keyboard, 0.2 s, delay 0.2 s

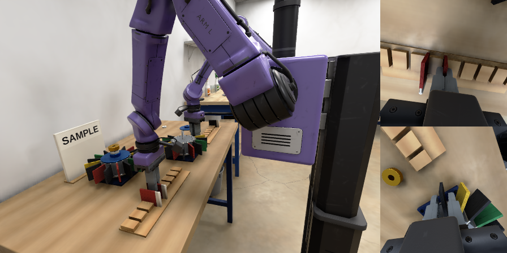R 4 309 871, 0 100 0, 73 0 -69, 19. L -136 333 501, 0 100 0, 36 0 93, 5. Base. Camera 1231, -2 29 96, 100 7 0

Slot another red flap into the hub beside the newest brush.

R> d1 r19 w1 L> d2 r18 w1 x5
